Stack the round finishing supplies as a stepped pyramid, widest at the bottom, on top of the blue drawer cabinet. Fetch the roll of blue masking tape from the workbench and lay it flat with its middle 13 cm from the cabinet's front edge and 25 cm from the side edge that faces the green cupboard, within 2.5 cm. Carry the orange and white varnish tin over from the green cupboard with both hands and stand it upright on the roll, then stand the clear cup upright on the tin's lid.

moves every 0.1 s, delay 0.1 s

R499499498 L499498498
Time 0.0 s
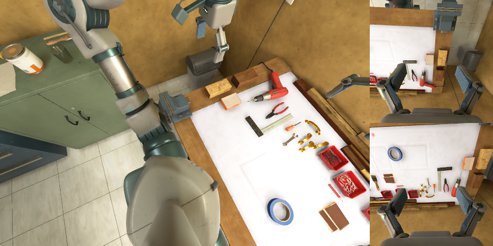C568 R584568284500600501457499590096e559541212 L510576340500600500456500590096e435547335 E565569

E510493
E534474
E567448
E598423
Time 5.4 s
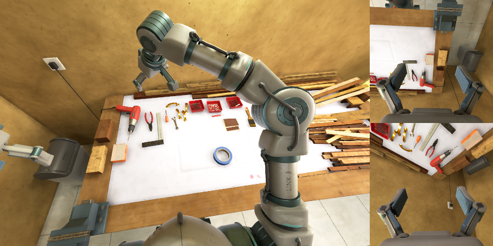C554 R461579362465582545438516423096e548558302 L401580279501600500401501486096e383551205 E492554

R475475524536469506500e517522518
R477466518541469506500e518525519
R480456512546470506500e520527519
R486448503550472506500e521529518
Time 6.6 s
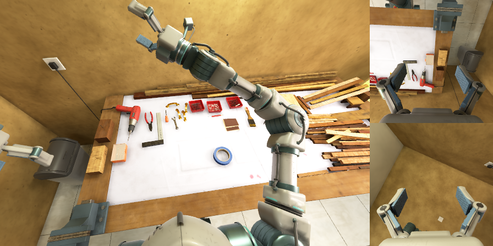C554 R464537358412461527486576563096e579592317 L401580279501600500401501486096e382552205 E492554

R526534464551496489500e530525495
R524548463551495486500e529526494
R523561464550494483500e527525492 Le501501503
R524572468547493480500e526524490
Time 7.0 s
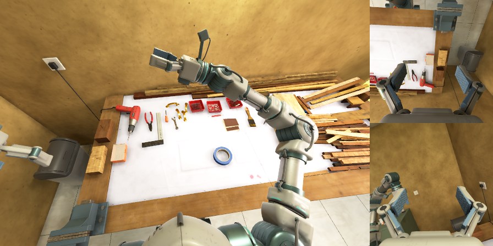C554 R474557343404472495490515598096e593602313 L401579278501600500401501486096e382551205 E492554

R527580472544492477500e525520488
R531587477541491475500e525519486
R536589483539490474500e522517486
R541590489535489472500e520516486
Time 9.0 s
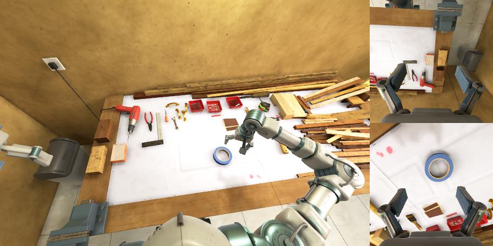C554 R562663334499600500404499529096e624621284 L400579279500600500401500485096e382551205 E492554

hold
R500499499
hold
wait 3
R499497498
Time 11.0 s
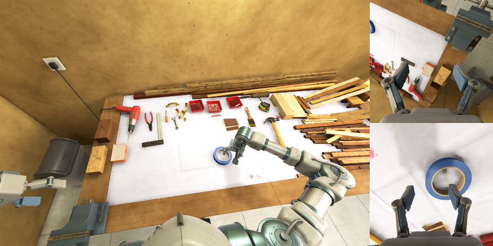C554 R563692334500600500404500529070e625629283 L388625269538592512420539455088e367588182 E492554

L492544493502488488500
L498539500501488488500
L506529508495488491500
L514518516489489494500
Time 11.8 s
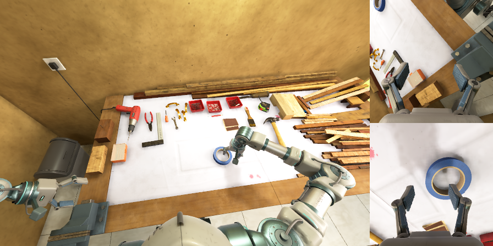C554 R563692334500600500404500529070e624629283 L395648279556582512453543423088e358595196 E492554

L532499535486489495500
L532500535487489494500
L532500534487490494500
L532500534486489494500
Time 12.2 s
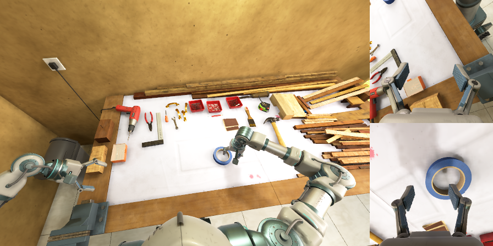C554 R563692334500600500404500529070e625629283 L409649295561579504469528409088e351617220 E492554

L532500535486489495500
L532499534487489495500
L532499534487489494500
L530500531487490495500
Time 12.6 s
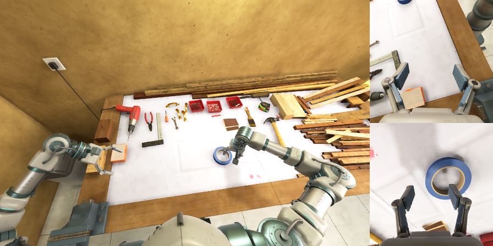C554 R563692334500600500404500529070e625629283 L423649310567574497486509401088e357635244 E492554

L519500519492494497500
hold
hold
hold
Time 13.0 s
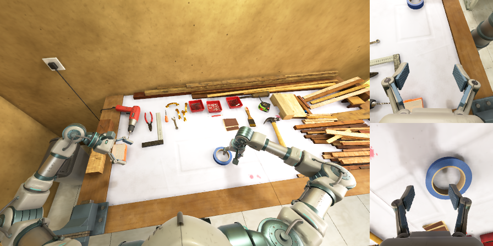C554 R563692333500600500404500529070e624629282 L429649317570571495493499400088e359638251 E492554

hold
hold
R500499500 L500498499
L499497498
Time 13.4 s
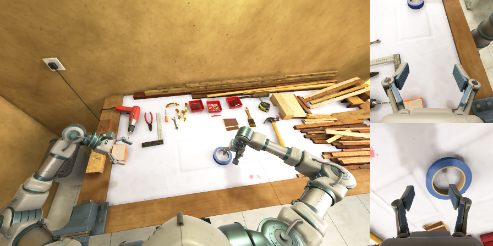C554 R563692333500600500404500529070e624629283 L429649317570571495493500400088e359638251 E492554

hold
hold
hold
R502511498
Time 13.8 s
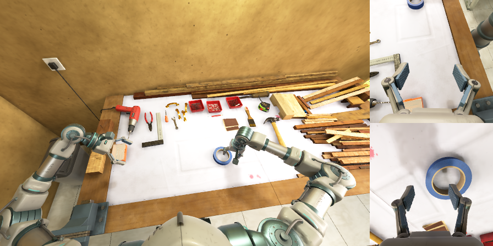C554 R563692334500600500404500529070e624629283 L429649317570571495493500400088e359637251 E492554

R504523498
R504525498
R502521498
R500512499
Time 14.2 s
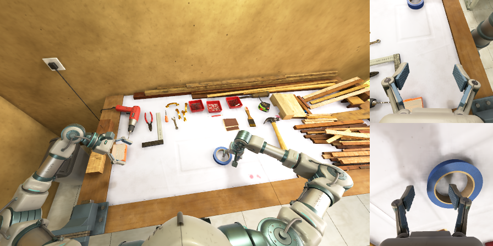C554 R564702333500600500404500529070e624632282 L428649317570571495493500400088e359637251 E492554

hold
R500499499
hold
hold
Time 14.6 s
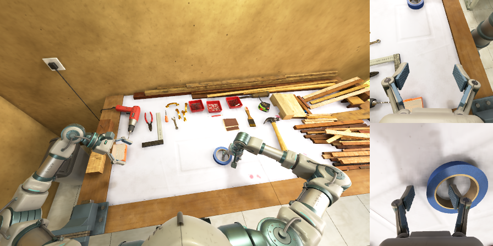C554 R564703333500600500404500529070e624633282 L428649317570571495493500400088e359637251 E492554

hold
R500498499500500500460
R500498499500500500460
R500498499500500500460
R500498499500500500460
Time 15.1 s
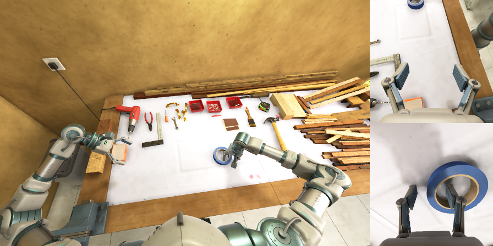C554 R564703333500600500404500529042e624633282 L428649317570571495493500400088e359637251 E492554

R500499500500500500460
R500499500500500500479
R500499499
hold
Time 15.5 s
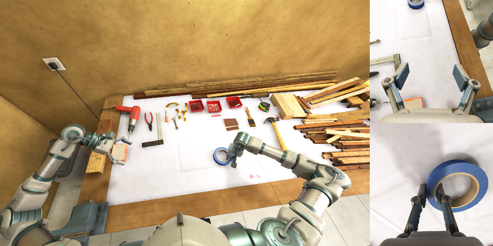C554 R564703333500600500404500529019e624633282 L429649317570571495493500400088e359637251 E492554

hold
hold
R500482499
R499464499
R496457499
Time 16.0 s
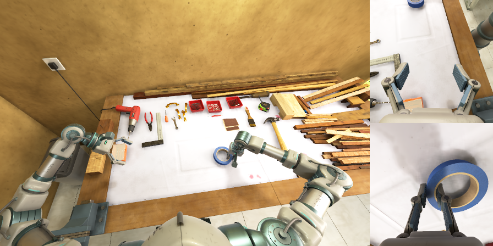C554 R564696333500600500404500529019e625630282 L428649317570571495493500400088e359637251 E492554

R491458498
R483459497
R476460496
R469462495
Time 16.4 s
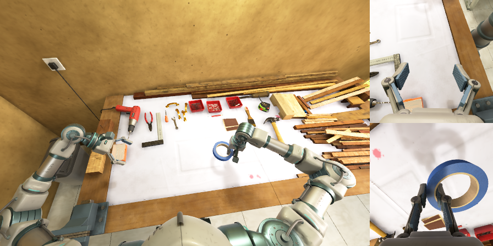C554 R557678332500600500404500530016e622627286 L428649317570571495493500400088e359637251 E492554

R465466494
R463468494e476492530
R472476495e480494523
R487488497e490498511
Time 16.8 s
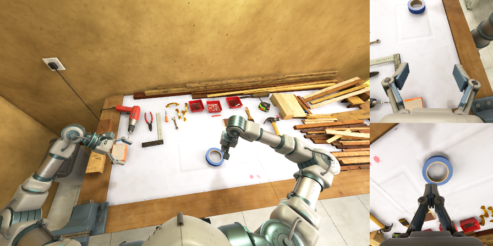C554 R543665330500600500404500529000e614624297 L429649317570571495493500400088e359637251 E492554

hold
hold
R506515500500500500540
R511532500500500500540
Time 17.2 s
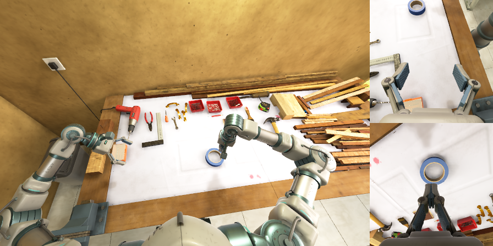C554 R543667330500600500404500529000e614625297 L429649317570571495493500400088e360637251 E492554

R514538500500500500540
R514538500501500501540
R514538500501500501539
R513537500
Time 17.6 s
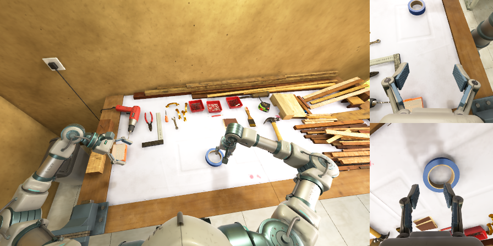C554 R549685331500600500404500529068e618631291 L429649317570571495493500400088e359637251 E492554

R511535499
R508531499
R504527499
R501522500
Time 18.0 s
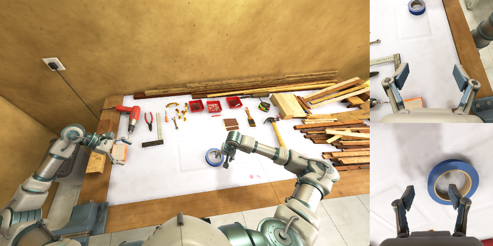C554 R552700331500600500404500529070e619635288 L429649317570571495493500400088e359637251 E492554

R500513499
hold
hold
hold
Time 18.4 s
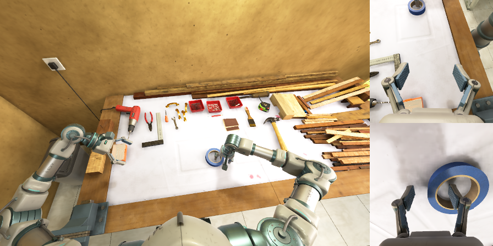C554 R552703331500600500404500529070e619637288 L429649317570571495493500400088e359637251 E492554

R500498500
R500498500500500500460
R500499499500500500460
R500499499500500500460
R500499499500500500460
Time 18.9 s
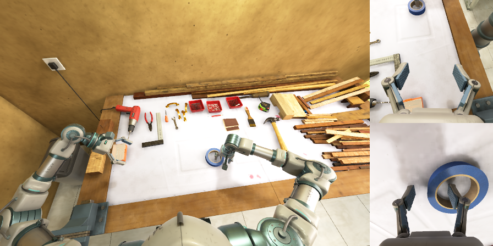C554 R552703331500600500404500529054e619637288 L429649317570571495493500400088e359637251 E492554

R500498499500500500460
R500498499500500500475
hold
hold
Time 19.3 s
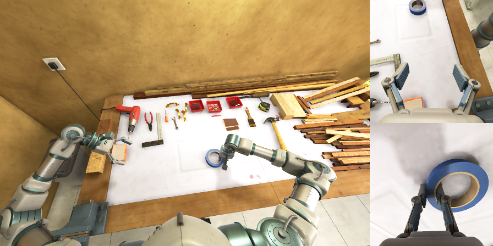C554 R552703331500600500404500529018e619637288 L429649317570571495493500400088e359637251 E492554

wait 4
R501498499
hold
hold
hold
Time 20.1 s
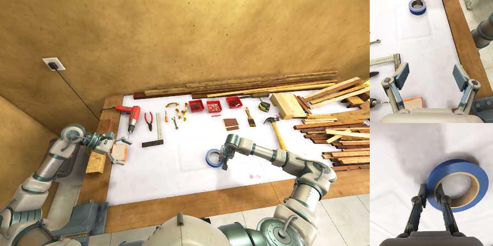C554 R552703331500600500404500529017e619636288 L429649317570571495493500400088e359637251 E492554

R500480499
R499462499
R497455498
R493456498e497485509
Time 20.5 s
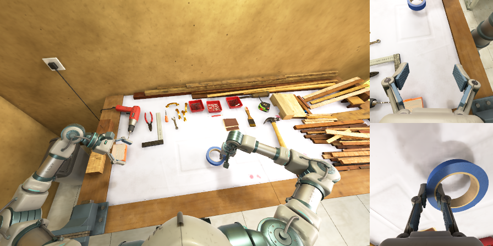C554 R551691330500600501404500529017e620632289 L429649317570571495493500400088e359637251 E492554

R486455498
R480453496
R474455495
R470456495
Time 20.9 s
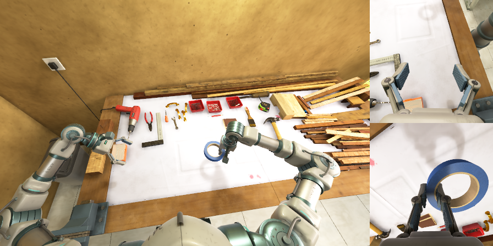C554 R543671329500600500404500529017e615627296 L429649317570571495493500400088e359637251 E492554

R469458495
R471461495e476482524
R482476496e486484514
R494491498
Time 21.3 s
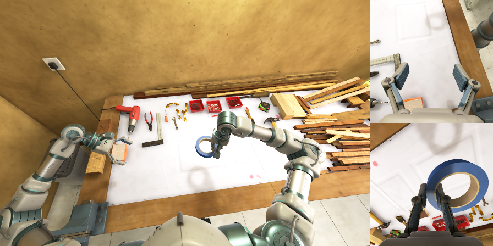C554 R532656328500600500404500529017e606620305 L429649317570571495493500400088e360637251 E492554

hold
hold
hold
hold
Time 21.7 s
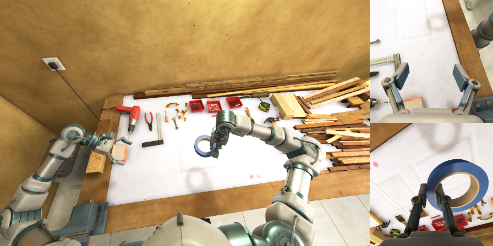C554 R532656328500600500404500529017e606620305 L429649317570571495493500400088e359637251 E492554

R502499499
hold
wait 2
R500497499 L501497499
R500492499e497499501 L501492499e503498503
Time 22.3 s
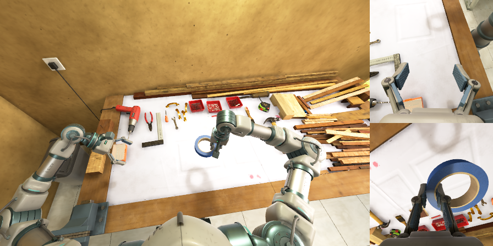C554 R532656328500600500404500529017e606620305 L429649317570571495493500400088e359637251 E492554

R501484499e497495499 L501484499e504492502
R501479498501500500500e497489498 L501478498e505486502
R501475498e496484499 L501475498e505483502
R500471499e496482500 L500471499e504481504
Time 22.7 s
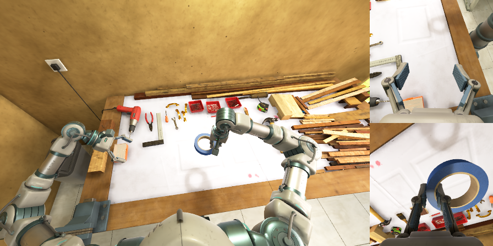C554 R531656331500600501404500529017e605622308 L428648321570571495493500400088e360638255 E492554

R500475499e496483500 L500475499e504482503
R500478499e497483499 L501478499e504483502
R501478499e498482498 L501478499501500500500e504482502
R501477499e498481498 L501478499e503481502
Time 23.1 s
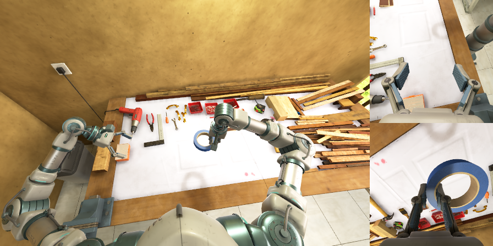C554 R531654336500600501404500529017e603623312 L428647325570571495493500400088e361639259 E492554

R501479499e498482499 L501479499e503482502
R501479499e498483499 L501479499e503482503
R501479499e498484499 L501479499e503482503
R500480499e498484500 L501481499e503483502
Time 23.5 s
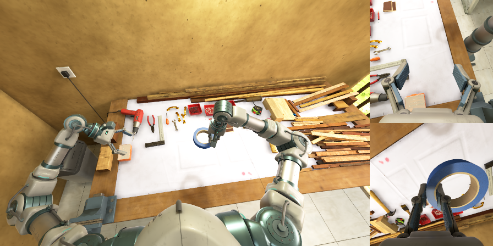C554 R530654339500600501404500529017e602624314 L427647328570571496493501400088e361639262 E492554

R500480499e498483500 L500480499e503483502
R501480499e498484500 L500480499e503483502
R501479500e498484500 L501479499499500500500e503483503
R501483499e498486500 L501483499e503485502
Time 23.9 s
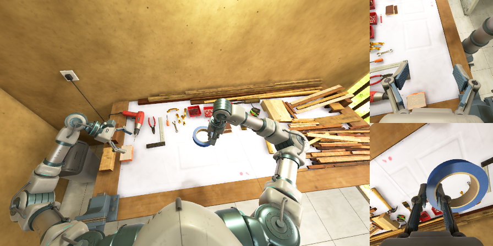C554 R530655341500600501404500529017e602625316 L427647330570571495493500400088e362640265 E492554

R501488499e498489499 L501488499e503487500
Le502494500
hold
hold
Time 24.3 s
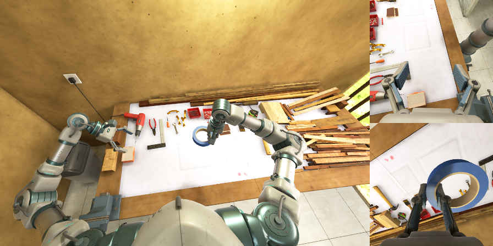C554 R530657342500600501404500529017e601628317 L427650332570571495493500400088e362643266 E492554

hold
hold
hold
B496502502
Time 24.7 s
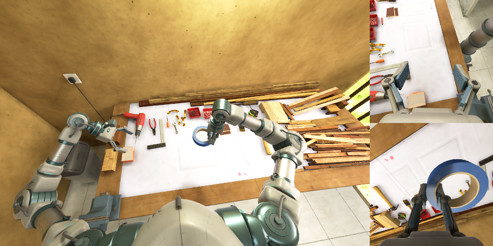C554 R530657342500600501404500529017e601628316 L427649331570571495493500400088e362642265 E492554

B489505507
B480509512
R498496495500500500500 B473512516
B465515521
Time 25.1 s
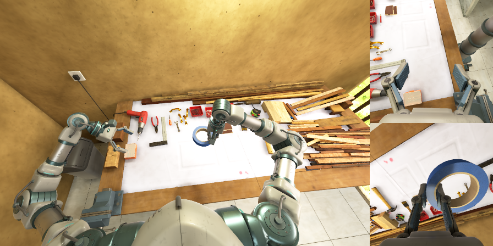C554 R529657341499600500404500529017e599628315 L426649331570571495493499400088e360642264 E492554

B458518525
B453520529
B447521532
B443523535
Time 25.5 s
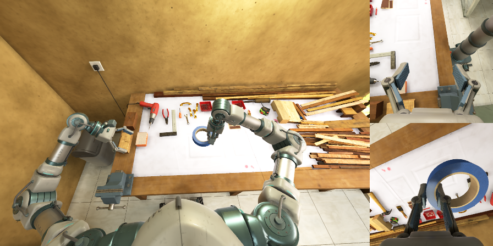C554 R530657342500600500404500529017e601628316 L426649331570571495493500400088e361642264 E492554

B439524537
B437525538
R500498498 B435526539
B436526539
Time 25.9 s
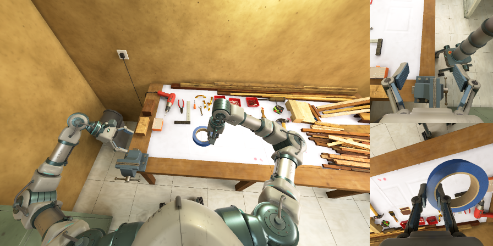C554 R530657342500600500404500529017e601628316 L427649331570571495493500400088e362642265 E492554

B436526539
B438525538
B441524536
B445522534
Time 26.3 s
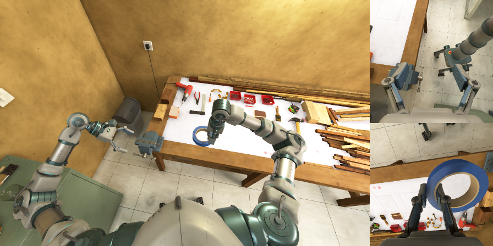C554 R530656342500600500404500529017e602628317 L427649332571571495493500400088e363642266 E492554

B450521531
B455519528
B461516524
B468513520
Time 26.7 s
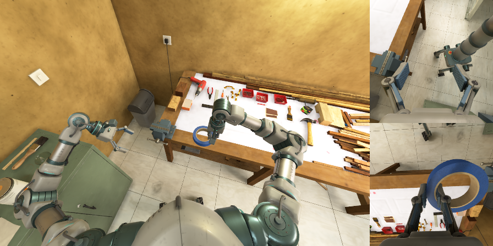C554 R531656343500600500404500529017e603628317 L428649332571571495493500400088e363642267 E492554

B476510515
B484507510
B492504505
B497503503
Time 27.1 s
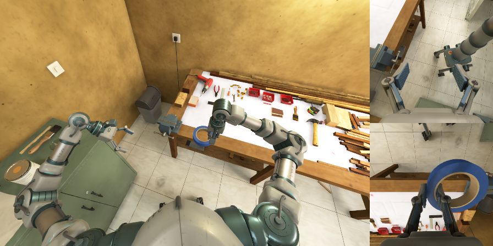C553 R531656343500600500404500529017e603628317 L428649332571571495493500400088e363642267 E492554

B497508507
B493516515
B488525522
B484534529
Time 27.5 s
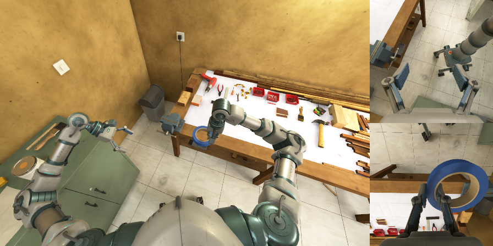C554 R528657342499600500404499529017e597628315 L425649331570571494493499400088e357642264 E492554

B481541536
B478546542
B475550546
B472554551
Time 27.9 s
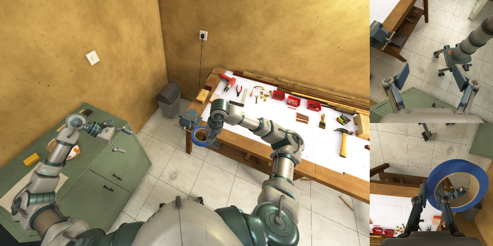C554 R528657341500600500404500529017e598628316 L425649331570571495493499400088e360642263 E492554

B470557554
B469558556
B468561558
B467562559
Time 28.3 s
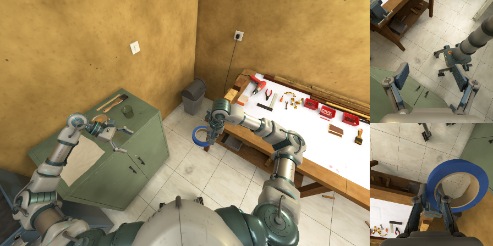C554 R529657342500600500404500529017e600628316 L426649331570571495493500400088e361642265 E492554

B468561557
B470559555
B472556552
B473552549
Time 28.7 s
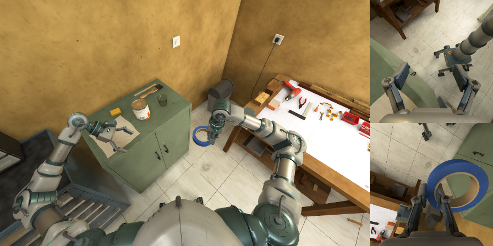C554 R530656342500600500404500529017e602628317 L427649331571571495493500400088e363642265 E492554

B476547544
B480541538
B483534532
B486527526
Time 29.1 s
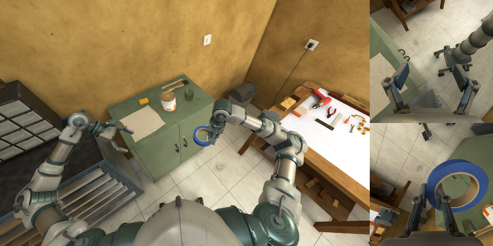C554 R532656343501600500404500529017e605628317 L429649332571570495493500400088e365642267 E492554

B490520519
B495512511
hold
B502507506
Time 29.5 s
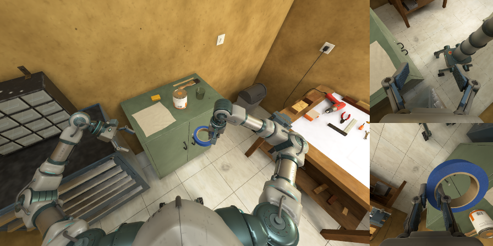C554 R533656343500600500404500529017e606628317 L429649332571571495493500400088e366642268 E492554

B506517513
B509529522
B510540530
B512549537
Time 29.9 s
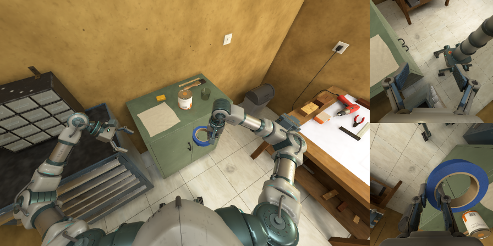C554 R527657342498600500404498529017e594628316 L424648331569572495493499400088e355642264 E492554

B514556542
B516560547
B516561549
B516562551
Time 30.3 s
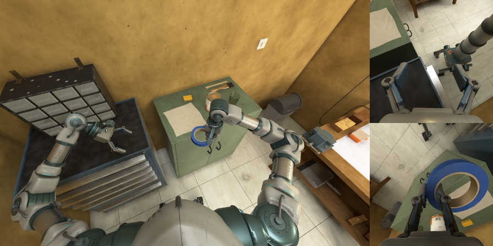C554 R528656342500600500404500529017e599628317 L425649331571571495493500400088e361642264 E492554

B516562550
B515559548
B513554544
B512548539
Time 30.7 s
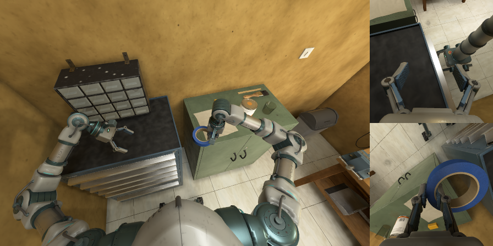C554 R530657342500600500404500529017e602628316 L427649331571571495493500400088e363642265 E492554

B511541532
B509532526
B506521517
B503510509
